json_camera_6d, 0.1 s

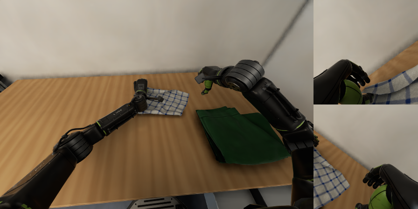R 200 -81 528, -1 44 90, -6 -90 44, 49, tips 15 15 124, 21 79 125, 4 79 125, -12 79 121, -28 81 109. L -76 -106 752, -4 2 100, 3 100 -2, 20, tips 15 -30 123, 21 -65 125, 4 -66 125, -12 -63 121, -28 -65 109. Base. Head -6 46. Camera 1298, 0 -69 -72
{"right": {"position": [0.200, -0.081, 0.528], "rotation": [-0.998, 0.048, -0.039, -0.060, -0.898, 0.436], "gripper": 0.049, "thumb": [0.015, 0.015, 0.124], "index": [0.021, 0.079, 0.125], "middle": [0.004, 0.079, 0.125], "ring": [-0.012, 0.079, 0.121], "little": [-0.028, 0.081, 0.109]}, "left": {"position": [-0.076, -0.106, 0.752], "rotation": [0.999, -0.034, 0.040, 0.035, 0.999, -0.019], "gripper": 0.020, "thumb": [0.015, -0.030, 0.123], "index": [0.021, -0.065, 0.125], "middle": [0.004, -0.066, 0.125], "ring": [-0.012, -0.063, 0.121], "little": [-0.028, -0.065, 0.109]}, "base": [0.000, 0.000, 0.000], "head": [-0.099, 0.800]}

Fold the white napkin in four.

{"right": {"position": [0.201, -0.081, 0.528], "rotation": [-0.998, 0.049, -0.038, -0.061, -0.898, 0.435], "gripper": 0.049, "thumb": [0.015, 0.015, 0.124], "index": [0.021, 0.078, 0.125], "middle": [0.004, 0.079, 0.125], "ring": [-0.012, 0.079, 0.122], "little": [-0.028, 0.082, 0.109]}, "left": {"position": [-0.075, -0.103, 0.753], "rotation": [0.999, -0.034, 0.040, 0.035, 0.999, -0.019], "gripper": 0.016, "thumb": [0.015, -0.031, 0.124], "index": [0.021, -0.063, 0.124], "middle": [0.004, -0.063, 0.125], "ring": [-0.012, -0.061, 0.121], "little": [-0.028, -0.064, 0.109]}, "base": [0.000, 0.000, 0.000], "head": [-0.097, 0.800]}
